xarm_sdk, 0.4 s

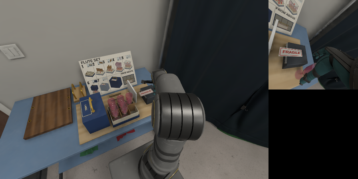R 410 -220 1006, 0 0 -100, 70 -71 0, 78, tips 13 -6 105, 18 85 106, 3 84 106. Base. Camera 13 124 1512, 64 -30 -71, -42 -91 0
arm.set_servo_cartesian([410.1, -220.0, 1006.2, 180.0, 0.3, 44.4])
arm.set_gripper_position(827)
arm.move_thumb(13.0, -6.3, 104.5)
arm.move_index(18.2, 85.0, 105.6)
arm.move_middle(2.9, 84.4, 105.5)
base.move(0.0, 0.0, 0.0)

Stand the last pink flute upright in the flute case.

arm.set_servo_cartesian([395.7, -267.9, 999.8, 179.9, 0.4, 44.3])
arm.move_thumb(13.1, -6.3, 104.6)
arm.move_index(18.1, 84.3, 105.5)
arm.move_middle(3.0, 84.5, 105.5)
base.move(0.1, -0.1, 0.0)
